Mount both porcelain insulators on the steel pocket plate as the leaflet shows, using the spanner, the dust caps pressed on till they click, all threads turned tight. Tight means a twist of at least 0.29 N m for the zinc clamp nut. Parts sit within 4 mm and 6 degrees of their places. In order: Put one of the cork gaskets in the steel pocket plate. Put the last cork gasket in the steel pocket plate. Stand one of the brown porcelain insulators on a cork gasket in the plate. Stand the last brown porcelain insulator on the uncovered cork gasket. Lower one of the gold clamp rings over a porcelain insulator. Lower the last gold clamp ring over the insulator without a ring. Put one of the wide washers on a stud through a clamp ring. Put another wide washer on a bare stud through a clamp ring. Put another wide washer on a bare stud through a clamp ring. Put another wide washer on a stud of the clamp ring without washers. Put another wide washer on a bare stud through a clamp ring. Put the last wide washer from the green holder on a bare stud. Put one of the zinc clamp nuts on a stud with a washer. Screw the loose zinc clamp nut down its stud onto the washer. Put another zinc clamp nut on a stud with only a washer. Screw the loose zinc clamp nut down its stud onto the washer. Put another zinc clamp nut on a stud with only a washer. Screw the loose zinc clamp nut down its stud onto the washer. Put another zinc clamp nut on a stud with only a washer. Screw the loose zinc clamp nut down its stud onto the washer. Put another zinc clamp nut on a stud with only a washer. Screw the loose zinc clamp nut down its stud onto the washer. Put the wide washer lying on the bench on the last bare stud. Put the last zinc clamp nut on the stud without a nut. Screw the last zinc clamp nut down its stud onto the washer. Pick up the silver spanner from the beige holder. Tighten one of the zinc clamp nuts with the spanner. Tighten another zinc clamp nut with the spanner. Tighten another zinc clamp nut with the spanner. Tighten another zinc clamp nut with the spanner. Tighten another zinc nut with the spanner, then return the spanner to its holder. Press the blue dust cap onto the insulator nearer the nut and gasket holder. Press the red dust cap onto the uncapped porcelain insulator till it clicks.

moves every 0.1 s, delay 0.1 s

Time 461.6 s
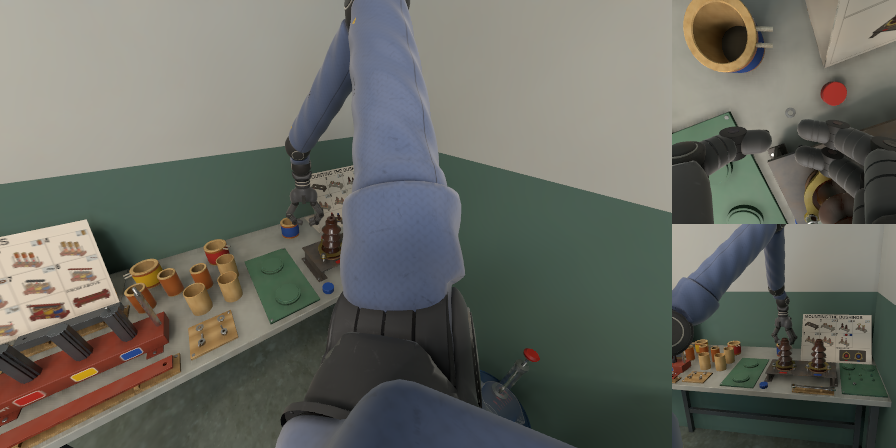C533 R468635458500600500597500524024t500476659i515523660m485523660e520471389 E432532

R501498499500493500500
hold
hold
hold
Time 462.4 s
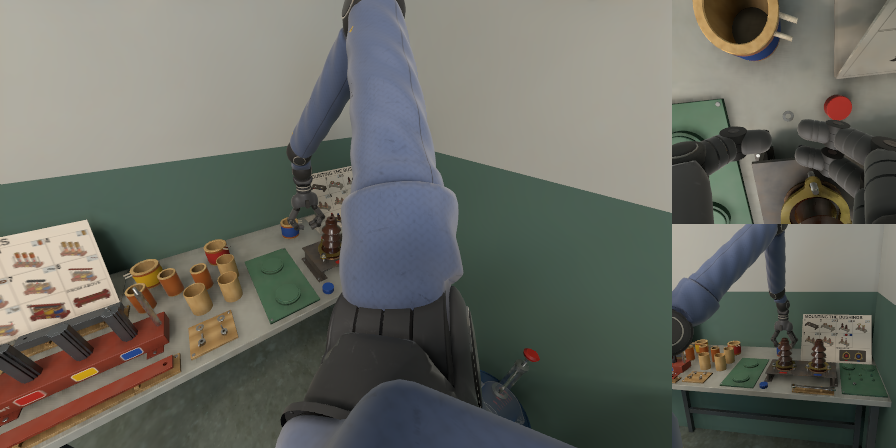C533 R469647457500600499588500548024t500476659i515523660m485523660e518476393 E432532

R504537496501482500500
R503525496501487500500
R502510497
R502501498
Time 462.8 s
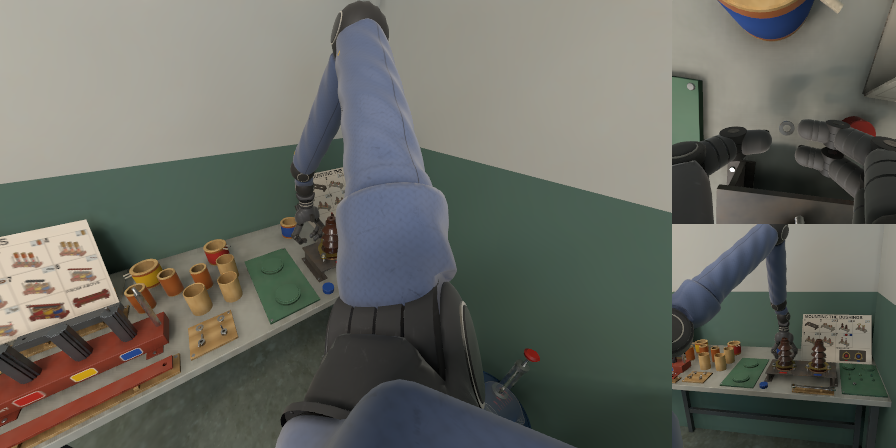C533 R471657456501600500579500561024t500476659i515523660m485523660e513482397 E432532

hold
hold
hold
hold
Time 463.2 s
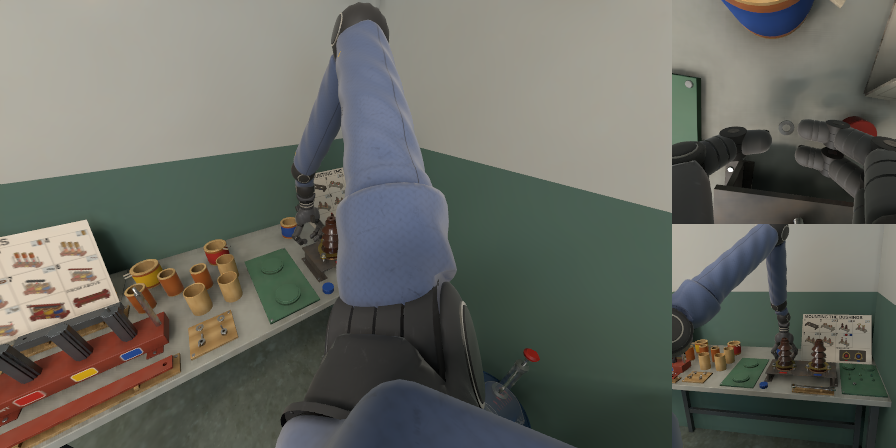C533 R470657456500600500579500561024t500476659i515523660m485523660e513482397 E432532

R500498499
R500498499
hold
R500499499
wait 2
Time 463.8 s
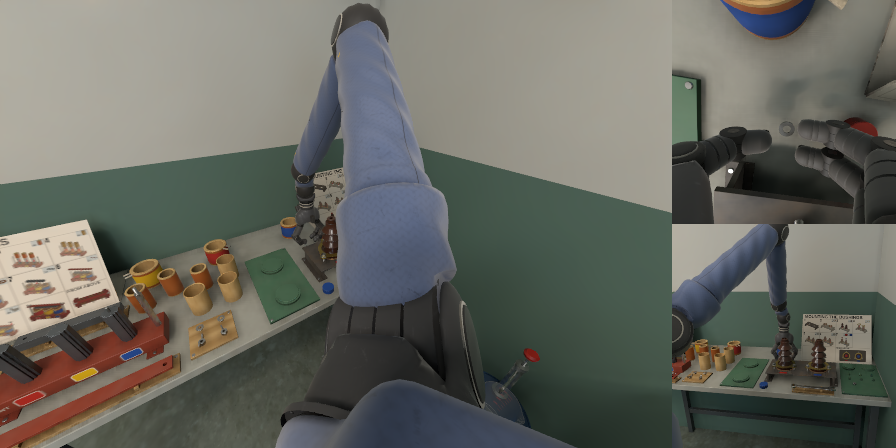C533 R470657456500600500579500561024t500476659i515523660m485523660e513483397 E432532

R501499499
R502501499
R502503499
R502503499
R502503498
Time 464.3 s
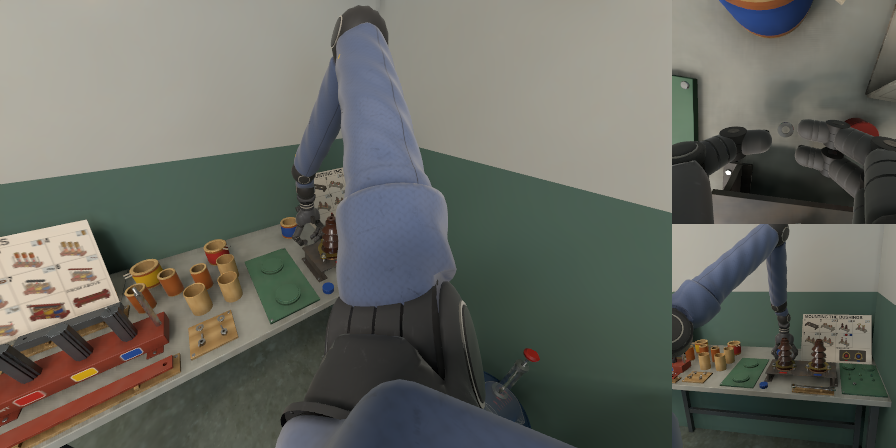C533 R471659457500600500579500561024t500476659i515523660m485523660e513484398 E432532

R501503498
R501504499
R501504499
R501504498
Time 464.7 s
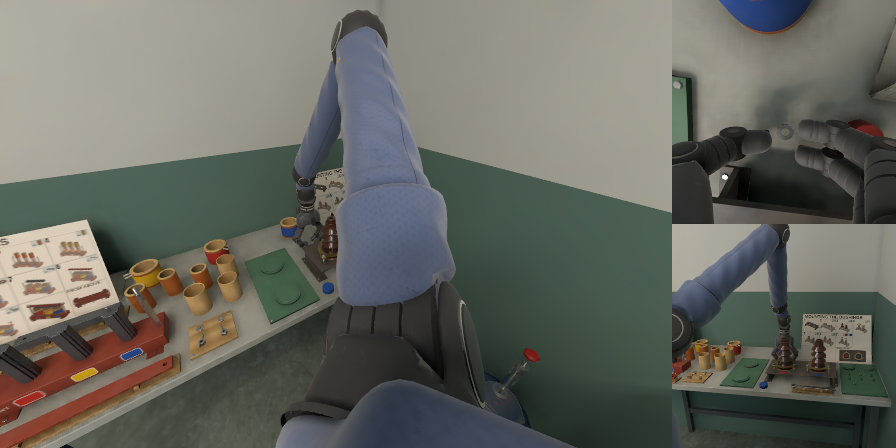C533 R471661457500600500579500561024t500476659i515523660m485523660e513485399 E432532

R501504498
R501504499
R501504499
R501504499
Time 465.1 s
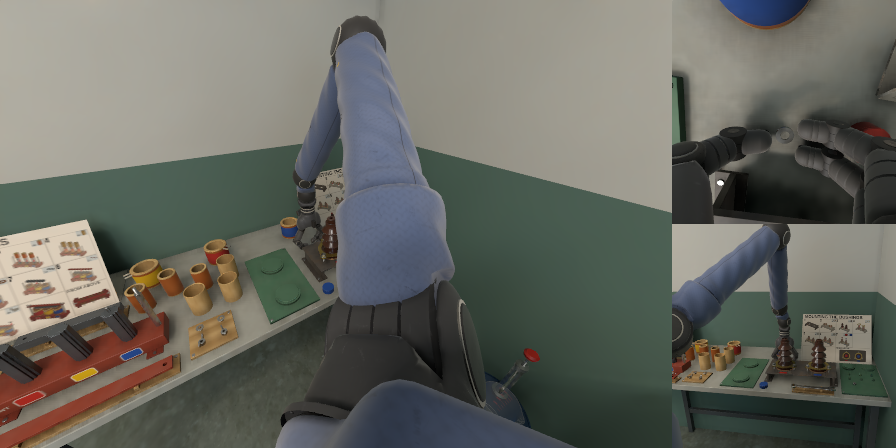C533 R471664456500600500579500561024t500476659i515523660m485523660e513487400 E432532

R500503499
R501498499
hold
R500498499
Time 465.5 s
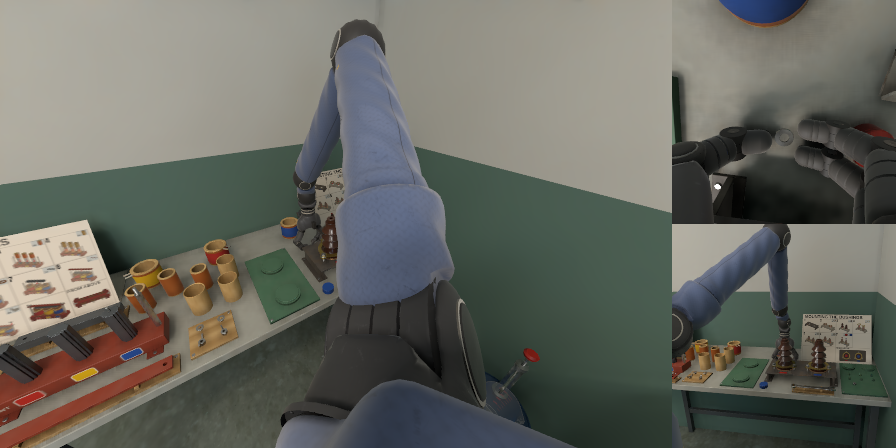C533 R471664457500600500579500561024t500476659i515523660m485523660e513488401 E432532

hold
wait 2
Rt500505500i500496501m500495500
hold
R500499499i500495500m500495500
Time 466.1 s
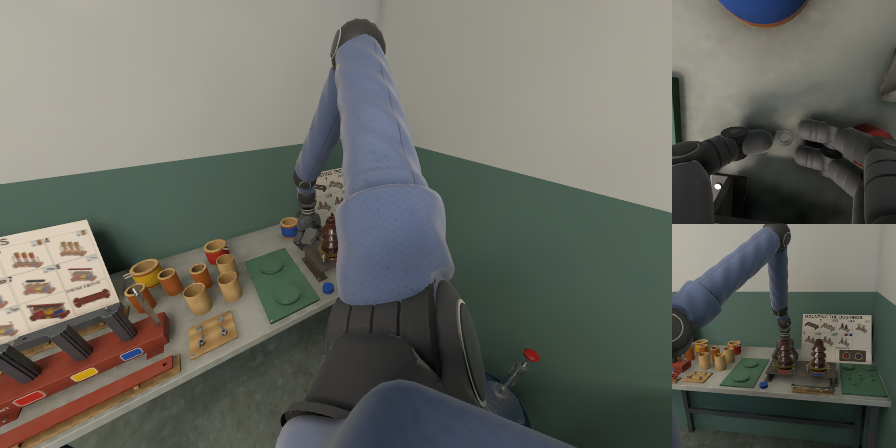C533 R471664457500600500579500561016t500480659i515520660m485519660e513487400 E432532

Rt500503500i500495500m500495500
Rt500503500i500495500m500495500
Rt500503500i500495500m500495500
R501500498t500504500i500495500m500495500
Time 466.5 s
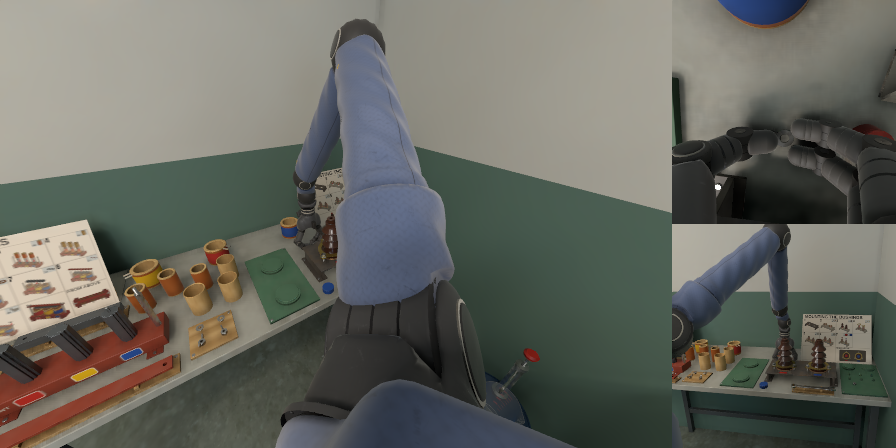C533 R471664457500600500579500561009t500483659i515515660m485514660e513488400 E432532

Rt500504500i500495500m500495500
R501499498t500500499i500499499m500499499
Rt500502498i500498498m500498498
hold
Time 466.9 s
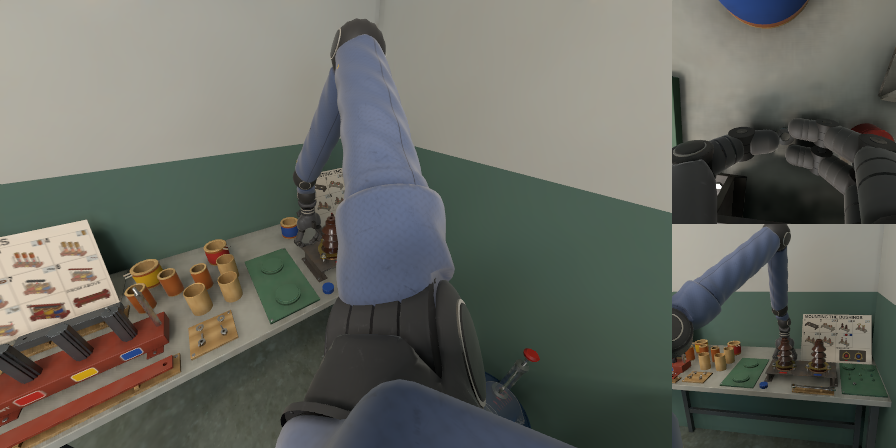C533 R471664456500600500579500561007t500483659i515513660m485513660e513488400 E432532

R500499499
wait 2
R501494499
R501488499500499500500
R503478497500497500500
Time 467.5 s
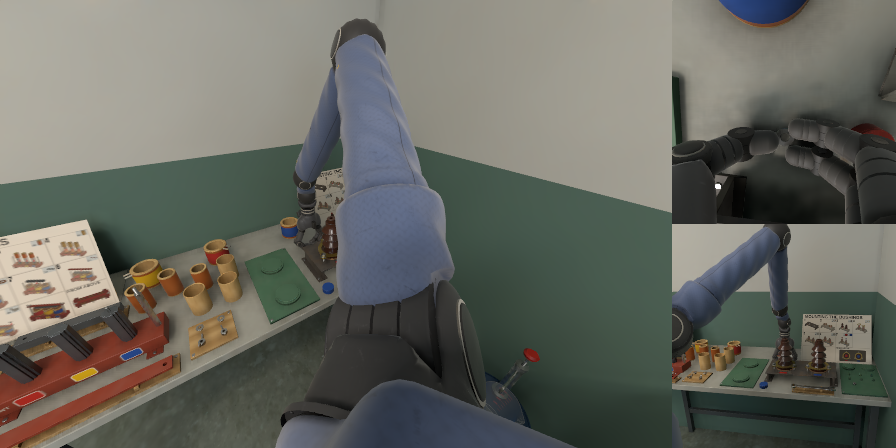C533 R471662456500600500579500562007t500483659i515513660m485513660e513486399 E432532

R507467494500495500500
R512454490500491500500
R518447486500488500500
R525450482500487500500
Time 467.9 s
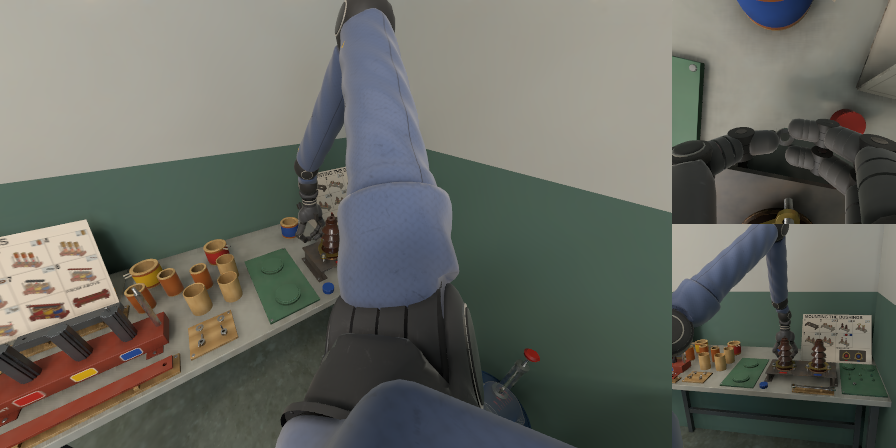C533 R477644453500600501570500571007t500483659i515513660m485513660e518471389 E432532

R529458479499489500500
R526474481499493500500e521483484
R520491485e525499497
R511499492e517506504
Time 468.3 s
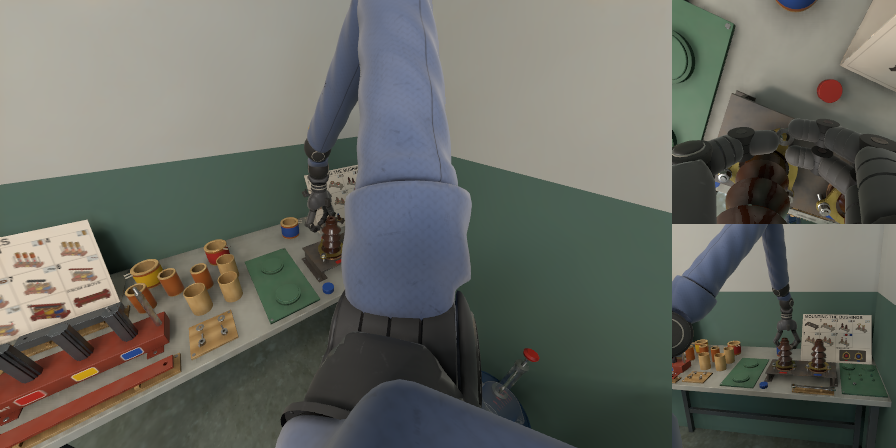C532 R486633446499600501562500579007t500483659i515513660m485513660e528461380 E432532

R504499497
hold
hold
hold
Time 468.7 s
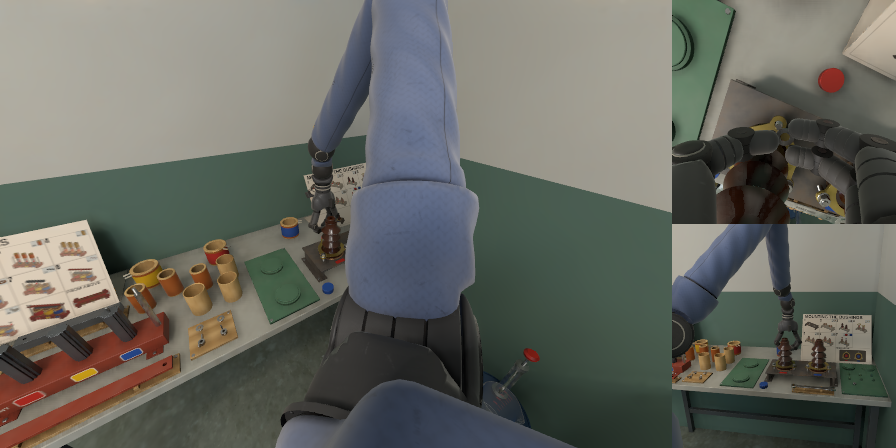C533 R488633444499600500562500579007t500483659i515513660m485513660e530461380 E432532

hold
hold
hold
R501498498
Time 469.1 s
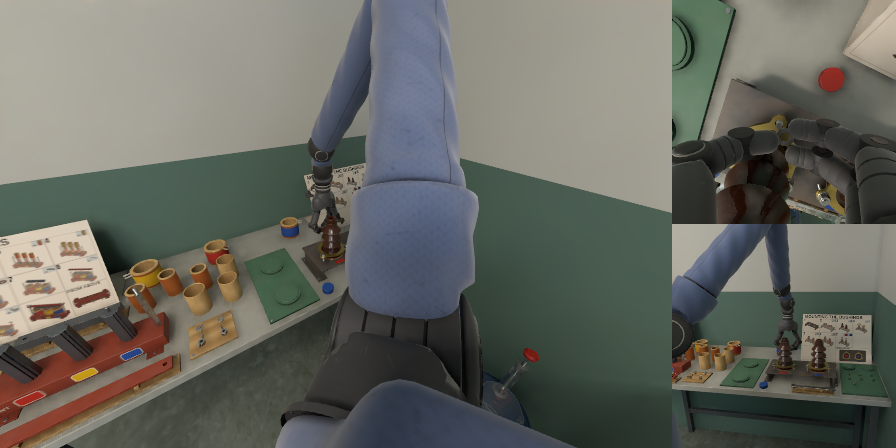C533 R488633444500600500562501579007t500483659i515513660m485513660e530461380 E432532

hold
hold
hold
R500500499
R500502498e504509508
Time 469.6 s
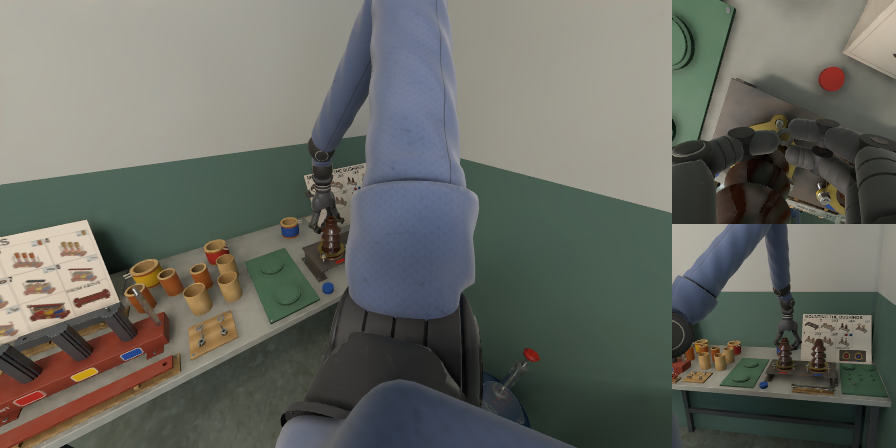C533 R488633444500600500562500579007t500483659i515513660m485513660e530461380 E432532

R500503498e508511509
R500504497e508511509
R500504497e506510509
R500504497e505510509
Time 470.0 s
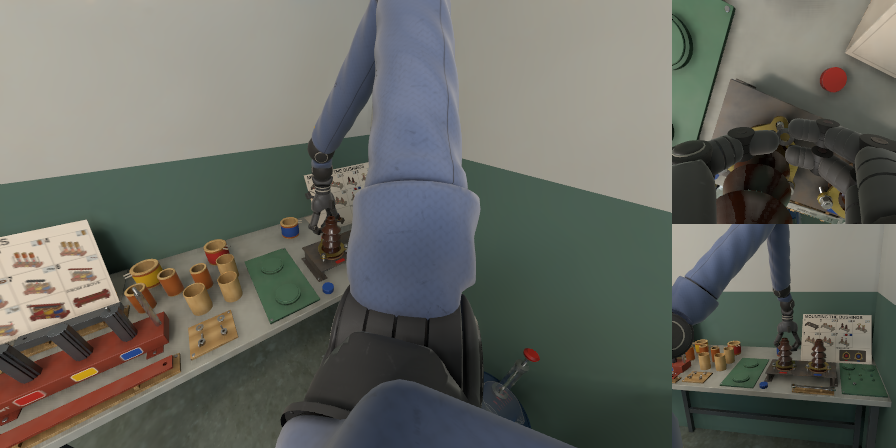C533 R488635444499600500562501579007t500483659i515513660m485513660e533464382 E432532

R500504497e505510509
R500504497e503509508
R500503497
R499503497
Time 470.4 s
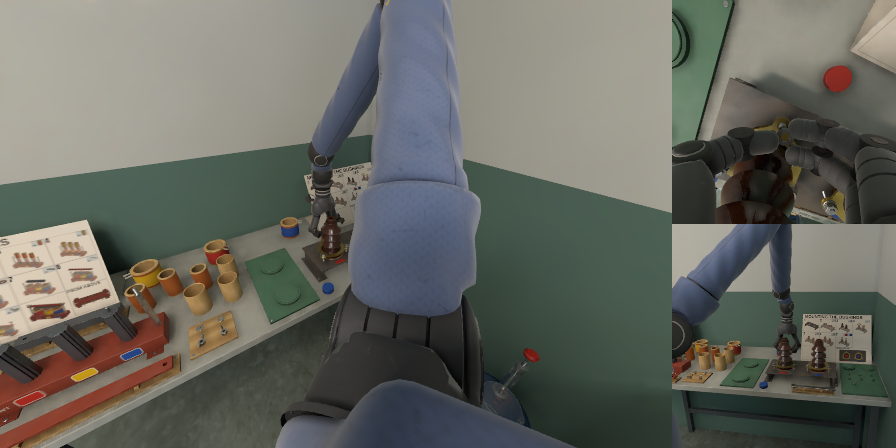C533 R488638443500600500562501579007t500483659i515513660m485513660e535466384 E432532

R499503498
R500503498
R501503498
R501502498
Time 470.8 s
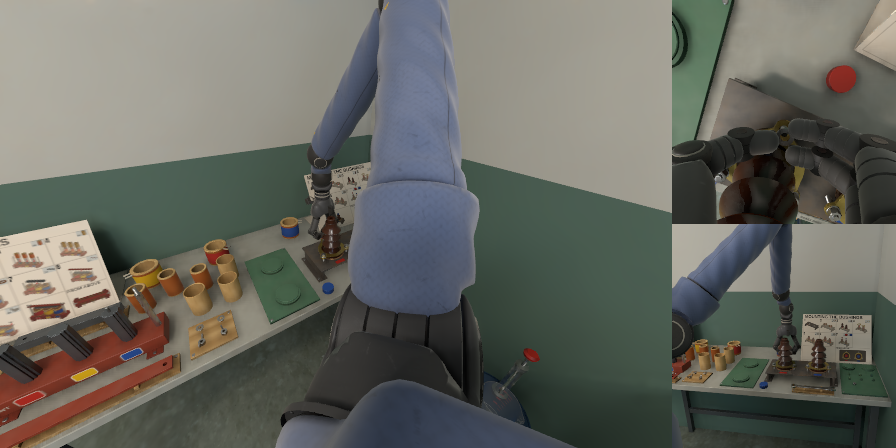C533 R487640443500600500562500579007t500483659i515513660m485513660e534467385 E432532

R501502499
R500501499
R500501499
R500501499
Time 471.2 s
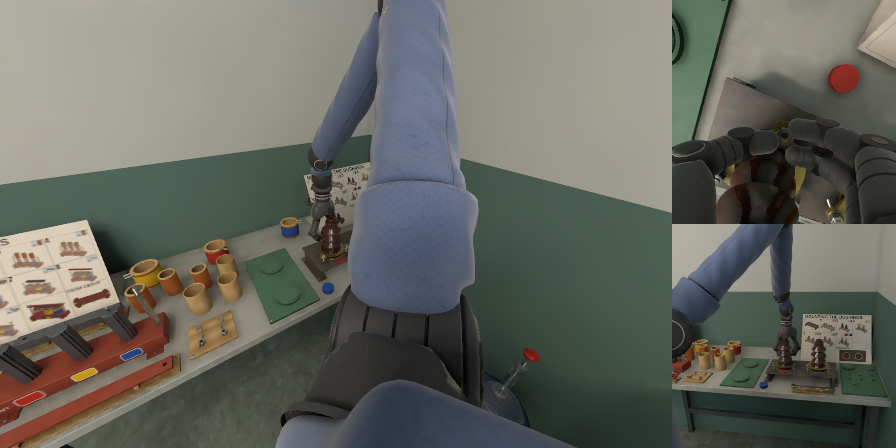C533 R487641443500600500562500579007t500483659i515513660m485513660e534468386 E432532

R501501499
R501500499
R500498499
R500497499
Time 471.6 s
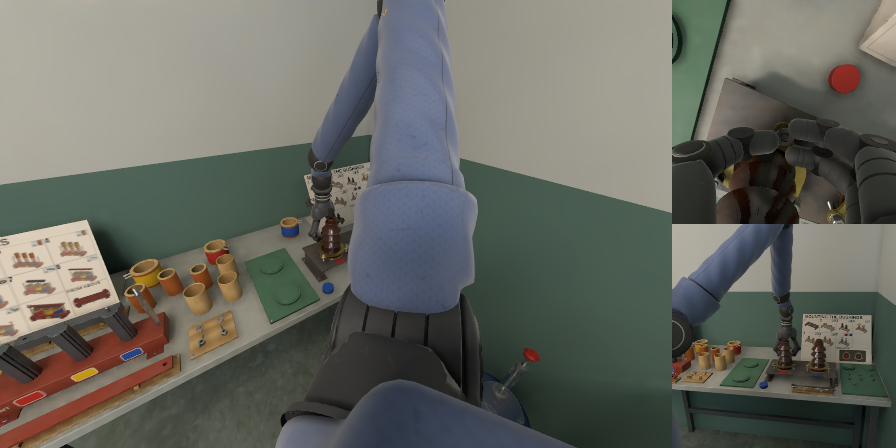C533 R487642443500600500562501579007t500483659i515513660m485513660e534469386 E432532

hold
hold
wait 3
R501498498
hold
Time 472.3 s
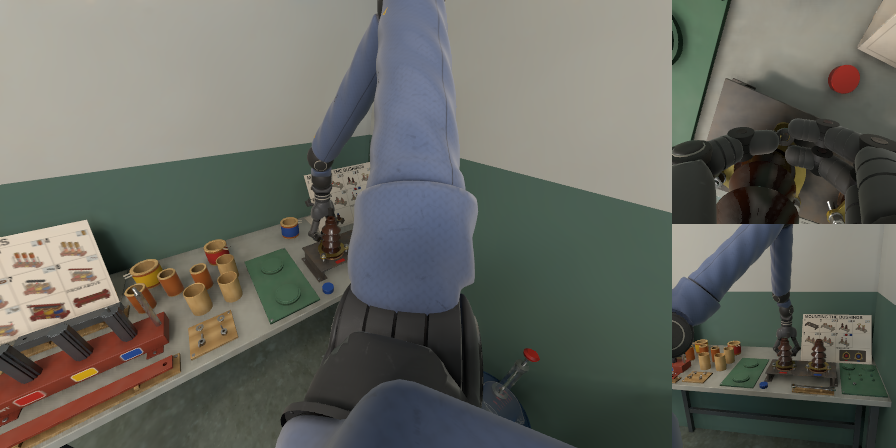C533 R487642443500600500562500579007t500483659i515513660m485513660e534468386 E432532

R500499498
R500500498
R501501499
R501502499
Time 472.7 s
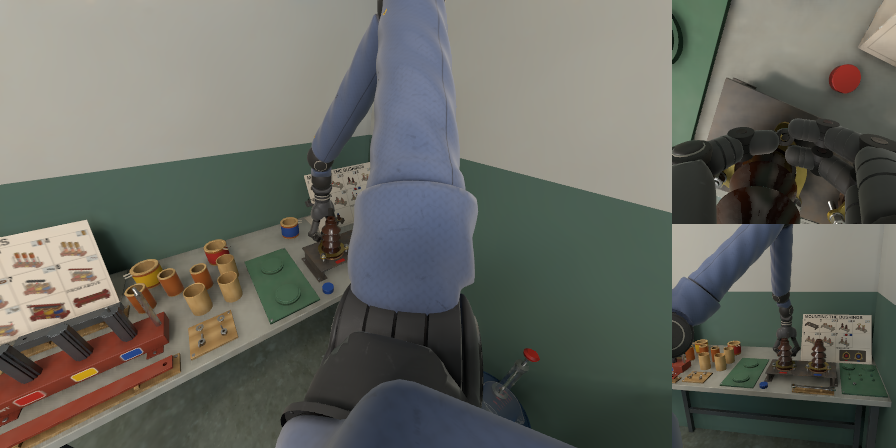C533 R487642442500600500562500579007t500483659i515513660m485513660e534469386 E432532

R500502499
hold
R501499498
R501499498
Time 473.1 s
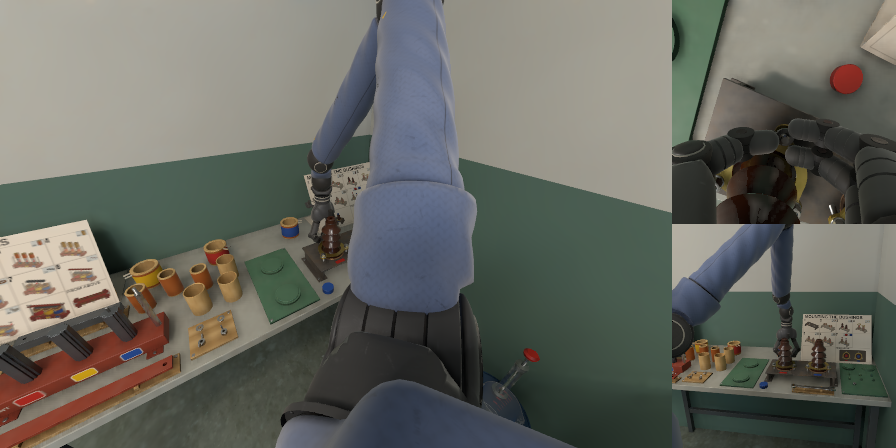C533 R487644442500600500562500579007t500483659i515513660m485513660e534469387 E432532

hold
hold
Ri500499500m500499500
Rt500501499
Rt500499500i500501500m500501500
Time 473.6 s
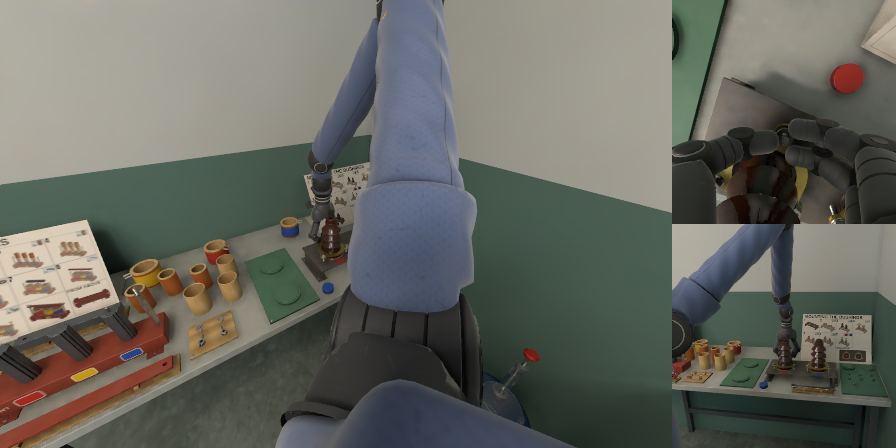C533 R488644442500600500562500579007t500483659i515514660m485513660e534469387 E432532

Rt500497500i500502500m500502500
Rt500496500i500504500m500504500
Rt500493500i500508500m500509500
Rt500495500
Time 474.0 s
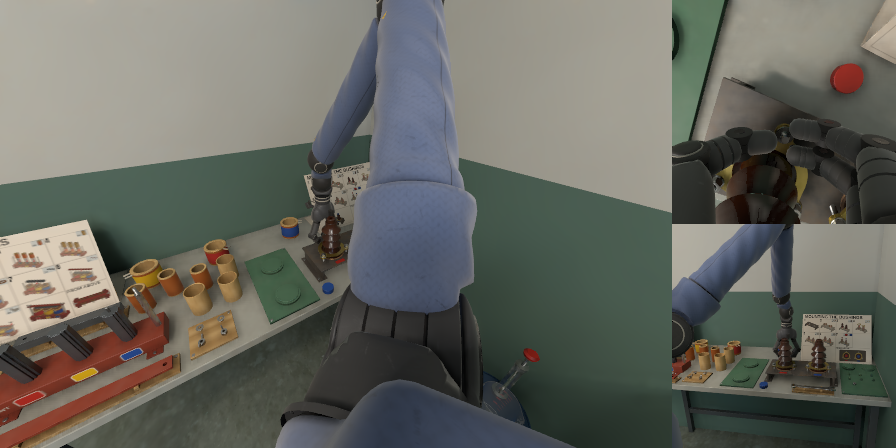C533 R488644442500600500562500579013t500480659i515516660m485515660e534469387 E432532

hold
hold
Ri500501500
hold
R500494499
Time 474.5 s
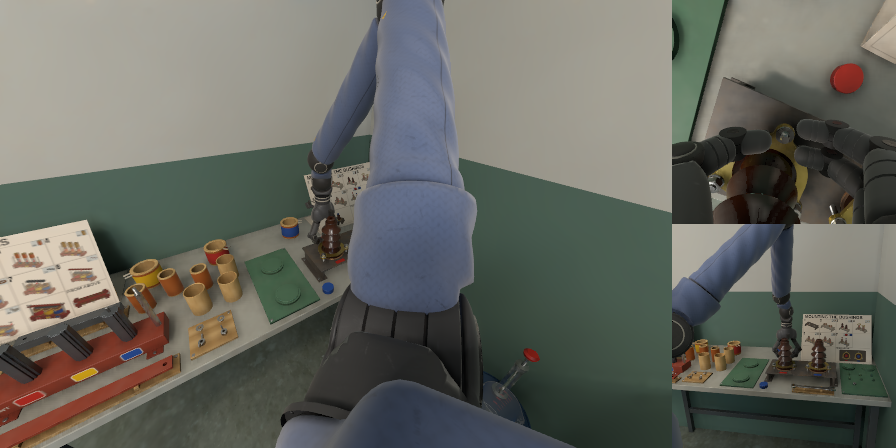C533 R488644442500600500562500579024t500476659i515522660m485522660e534469387 E432532

R502488501500501500500
R510477510500505500500
R519467520500510500500
R525461528500513500500
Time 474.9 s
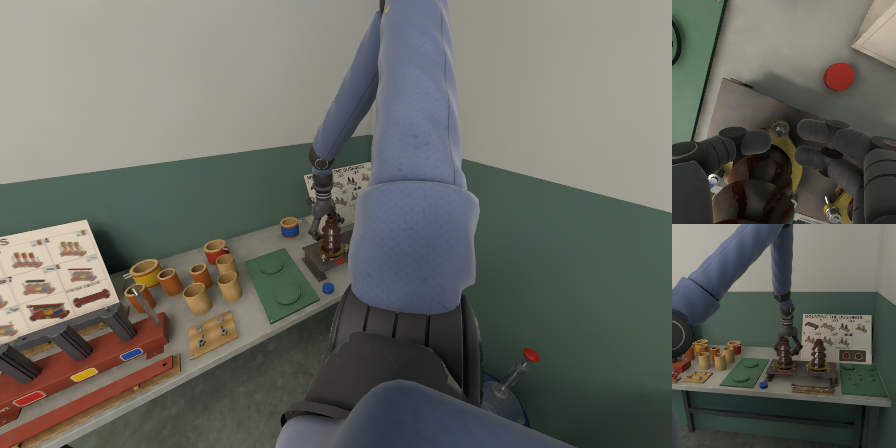C533 R491637446500600500566500575024t500476659i515522660m485522660e538465383 E432532

R531460533501516499500
R537464533500517499500
R542469532500518500500
R550479526500518500500
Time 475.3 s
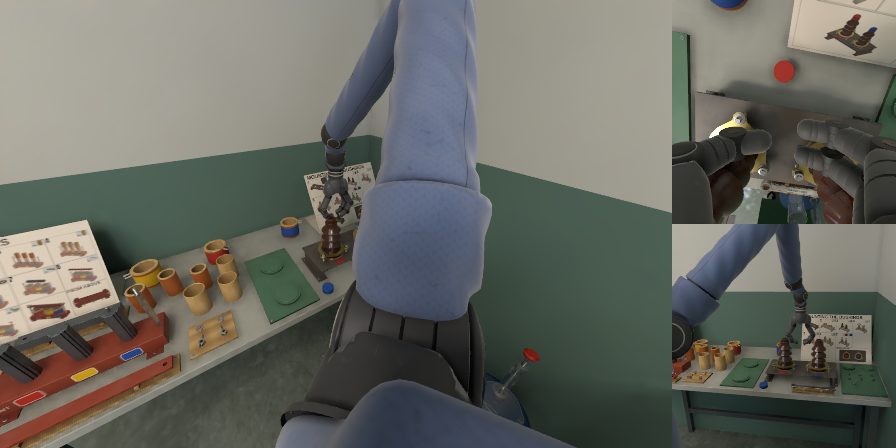C533 R507619463499600500584501554024t500476659i515522660m485522660e546462378 E432532

R557489520500517499500
R560495517501516499500
R560498514501516499500
R560502511501517499500
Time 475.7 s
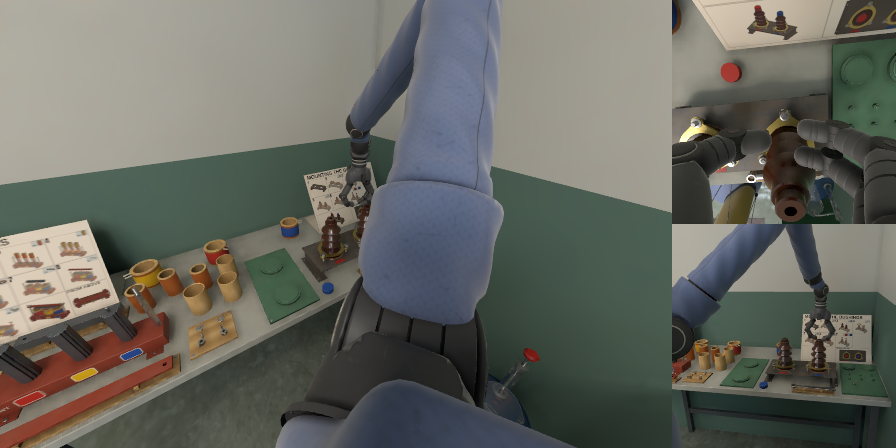C533 R533617471499600500595501530024t500476659i515522660m485522660e557465376 E432532

R559509509500518499500
R554523501500518499500
R546536494501518499500
R541543489501517499500
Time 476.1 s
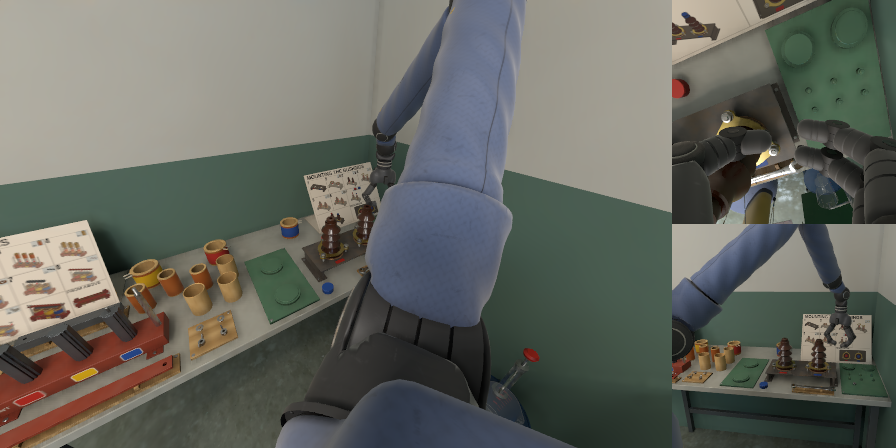C533 R557628473500600500600500502024t500476659i515522660m485522660e569473378 E432532

R537546486500516500500
R535547485501516500500
R534545486501516499500
R526534489500512499500
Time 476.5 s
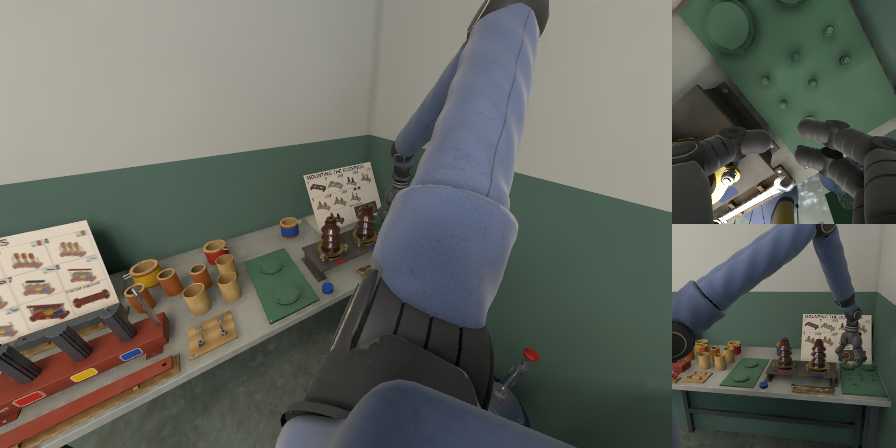C533 R572649467500600500597500477024t500476659i515522660m485522660e580484381 E432532

R516521492501508499500
R508508496501504499500
R502501498
hold
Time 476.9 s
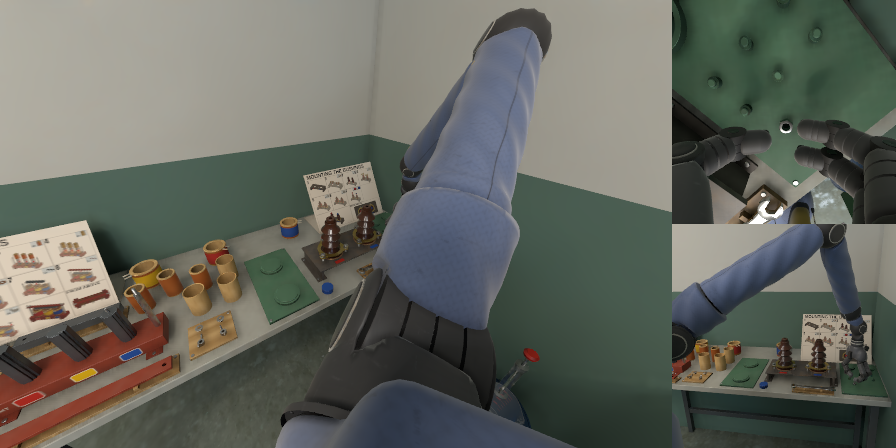C533 R577655465500600500595500470024t500476659i515522660m485522660e583488382 E432532

hold
hold
hold
R499498499
hold
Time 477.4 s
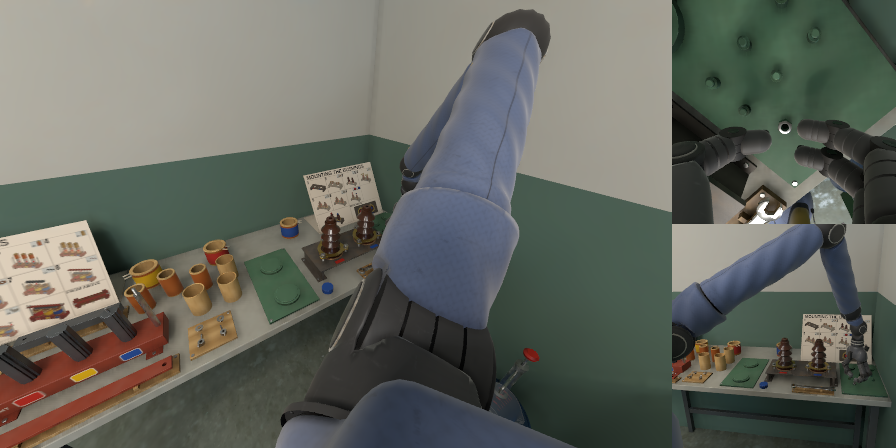C533 R577655465500600500595500470024t500476659i515522660m485522660e582488382 E432532

R499499499
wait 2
R500498499
R500499499
R501502499
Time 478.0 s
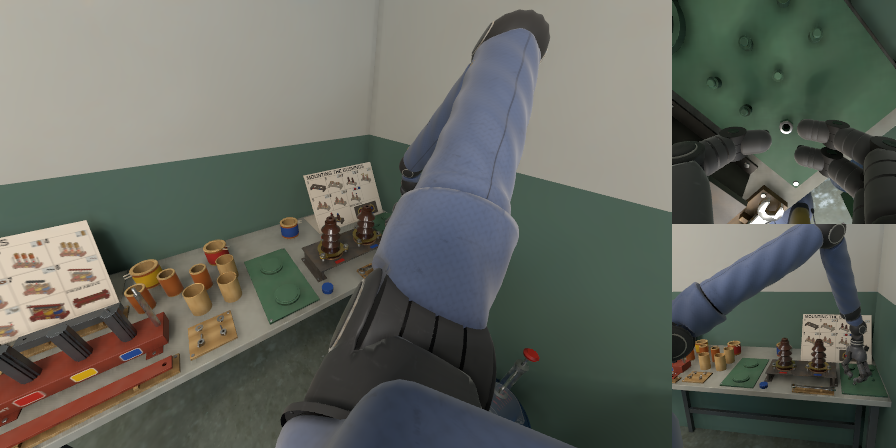C533 R576655465500600500595500470024t500476659i515522660m485522660e582488382 E432532

R501504499
R501504499
R501503499500501500500
R501503500
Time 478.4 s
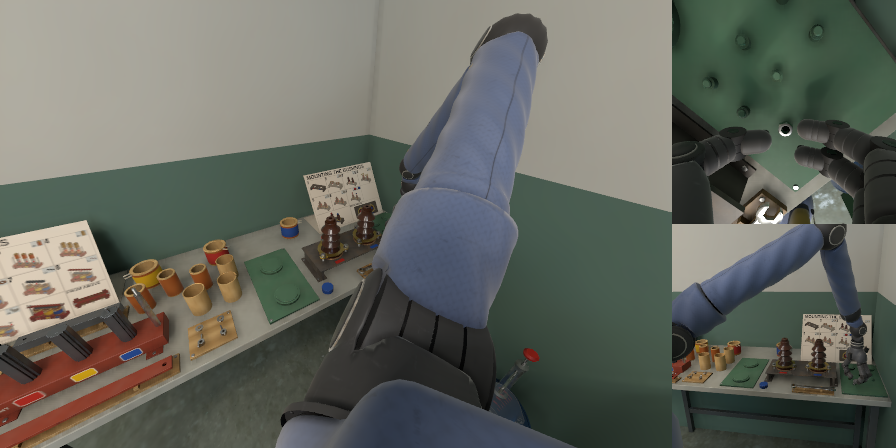C533 R577658465500600500595500470024t500476659i515522660m485522660e583490383 E432532

R501504500
R500504499
R500504499
R500504499
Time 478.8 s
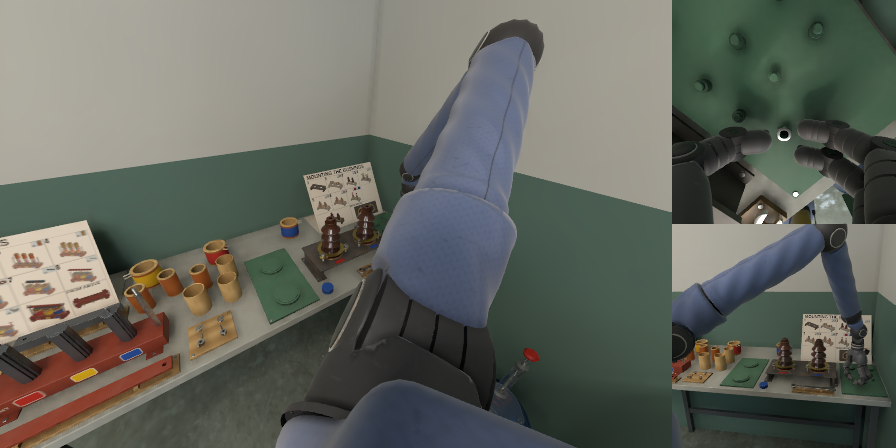C533 R577660465500600500595500470024t500476659i515522660m485522660e583491384 E432532

R500504499
R500504499
R500504499
R500504499
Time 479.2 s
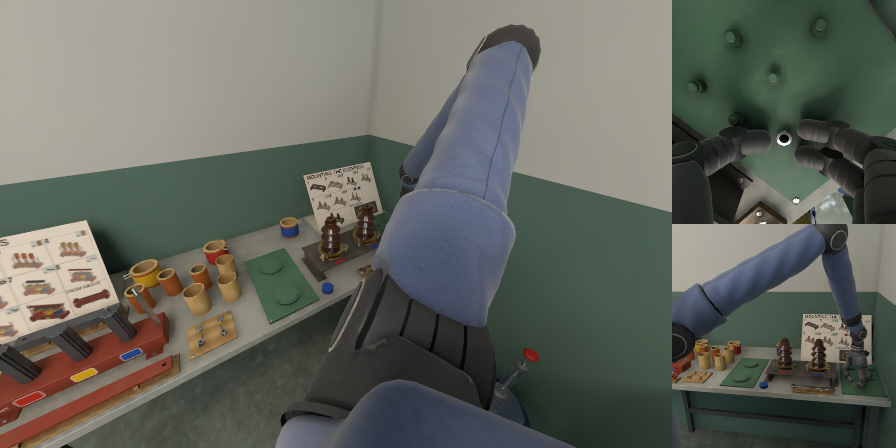C533 R577663465500600500595500470024t500476659i515522660m485522660e583493385 E432532

hold
R500498499
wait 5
Rt500505500i500495500m500495500
R500499499
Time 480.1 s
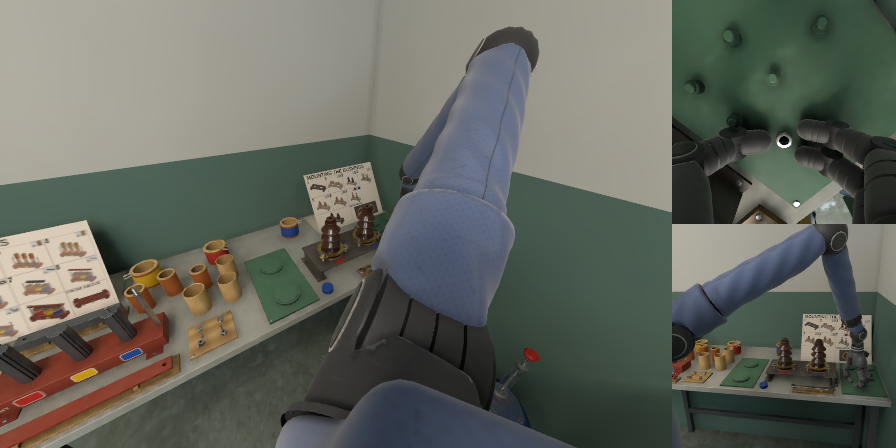C533 R577663466500600500595500470022t500477659i515522660m485521660e583493385 E432532

Rt500505500i500495500m500495500
R500500499t500503500i500495500m500495500
Rt500503500i500495500m500495500
Rt500503500i500495500m500496500
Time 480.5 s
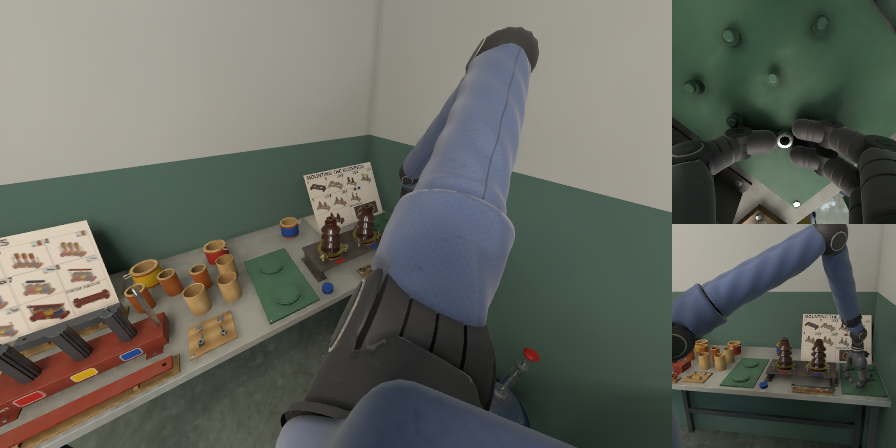C533 R577663466500600500595500470010t500482658i515515660m485515660e583493386 E432532

R500499499t500503500i500495500m500496500
Rt500504500i500495500m500496500
Rt500499500i500500501m500496500
R500500498i500501500m500495500
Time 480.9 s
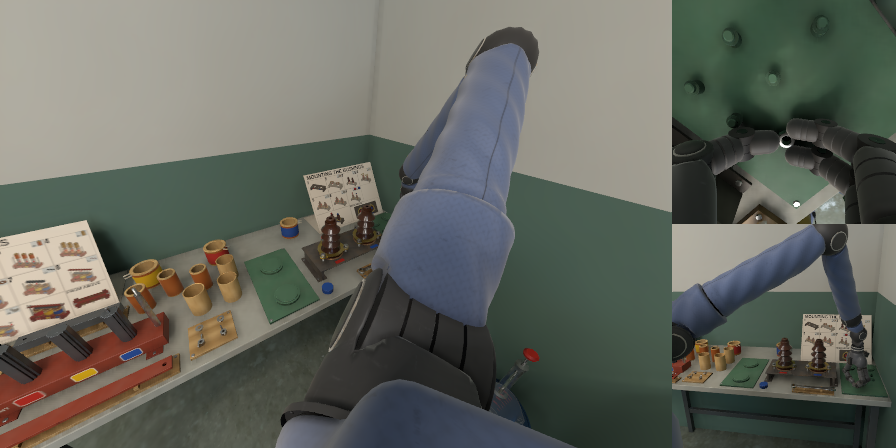C533 R577663466500600500595500470004t500484659i515511660m485512660e583493386 E432532

Rt500501500i500499500m500499500
R500499499t500504498i500498499m500500499
Rt500505498i500497499
Rm500499499
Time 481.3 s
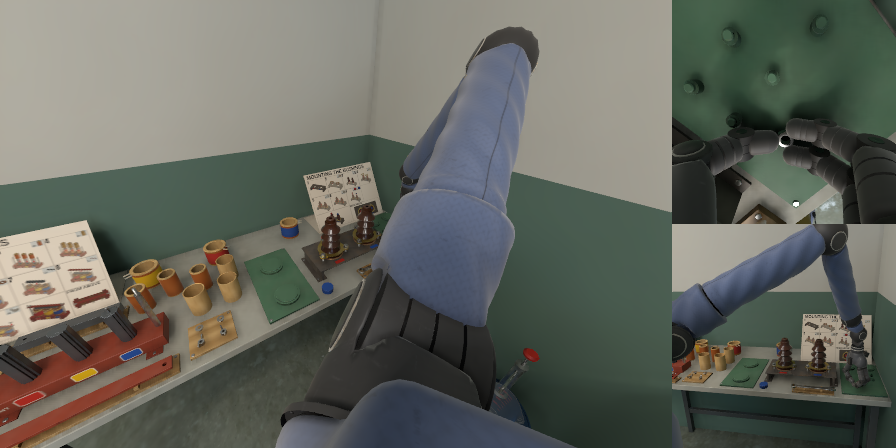C533 R577663466500600500595500470004t500484658i515511660m485511660e583493386 E432532

Rt500503499
Rm500498499
hold
hold
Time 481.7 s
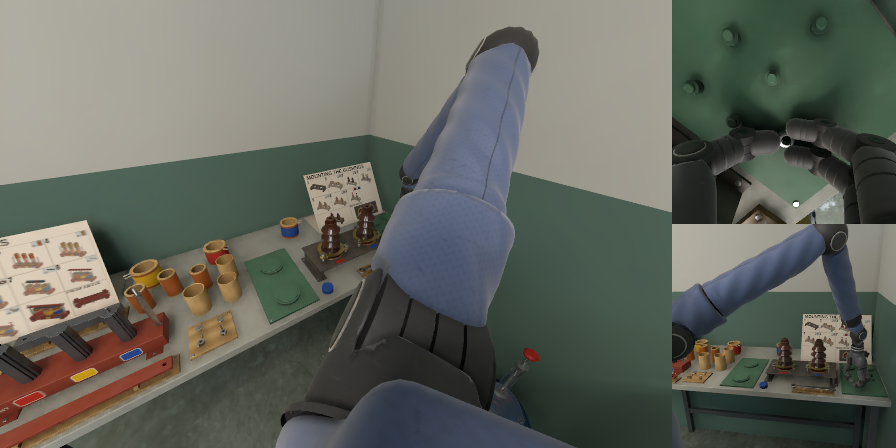C533 R577663466500600500595500470004t500485658i515511660m485511660e583493386 E432532

R500494499
R498488499
R492476501500496501500
R484465504500492501500
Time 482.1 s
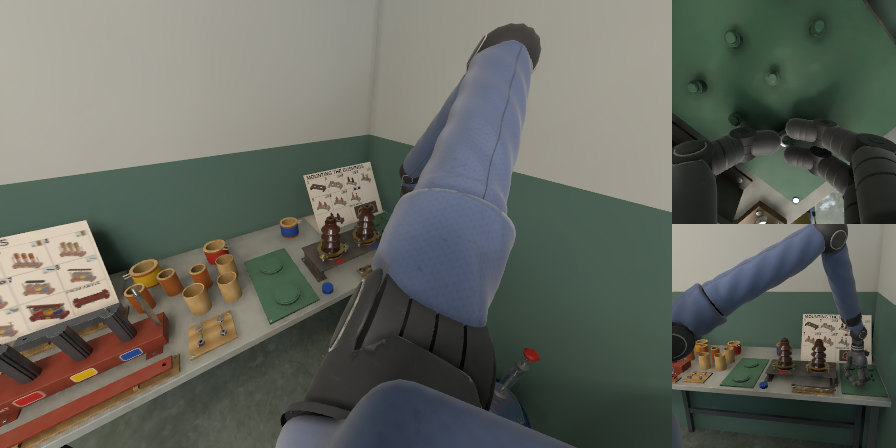C533 R576660465500600500596500470003t500485658i515511660m485511660e582489383 E432532

R475455508500488500500
R466449511500483500500
R462447512500481500500e474478498
R461448512499481500500e473480498
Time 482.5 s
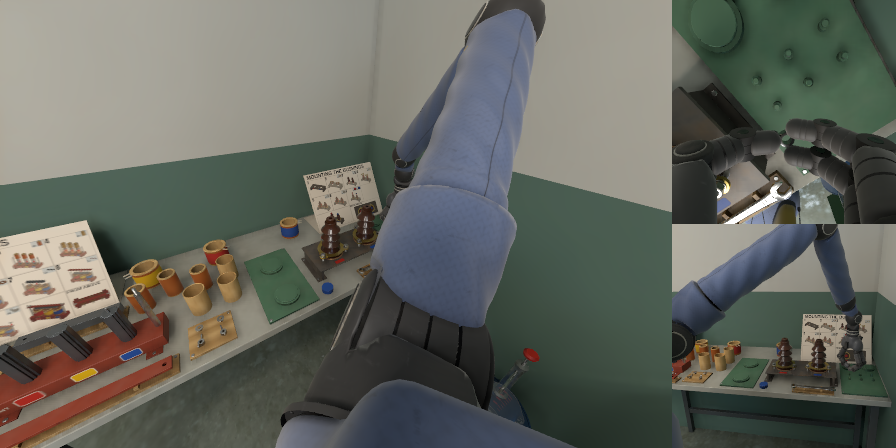C533 R562637471500600501600500495003t500485658i515511660m485511660e572477380 E432532

R457453509499481500500
R451459504500480501500
R445474495500480501500
R440487488500480500500
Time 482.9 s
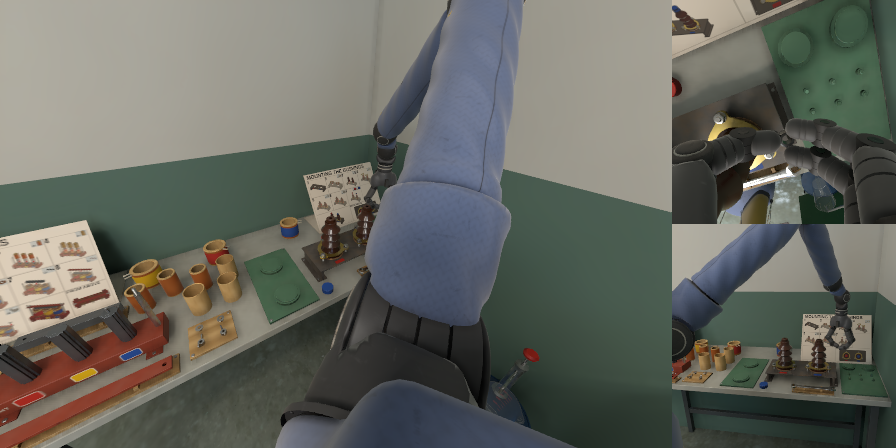C533 R544621473500600501598500522003t500485658i515511660m485511660e559466377 E432532

R438495484500480500500
R438498482500481501500
R438499482499482501500
R438499481499481501500
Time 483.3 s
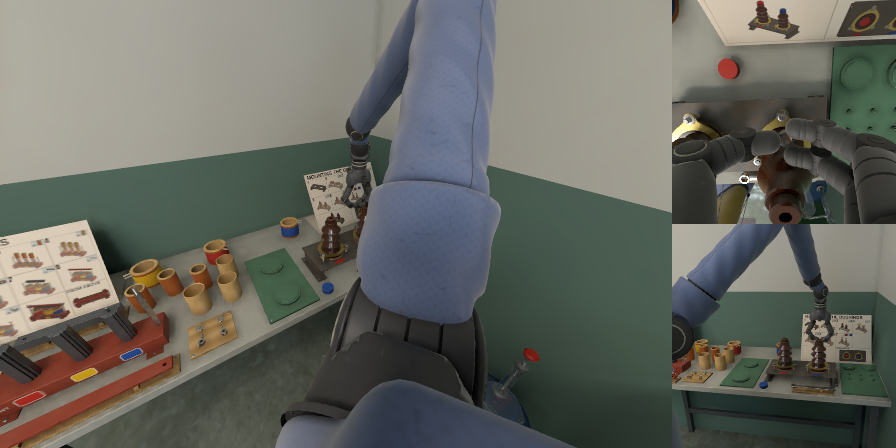C533 R513619465500600500585500553003t500485658i515511660m485511660e544462377 E432532

R440502479500480501500
R445507475500480501500
R461521466500480501500e483506509
R479532460500480501500e492509510
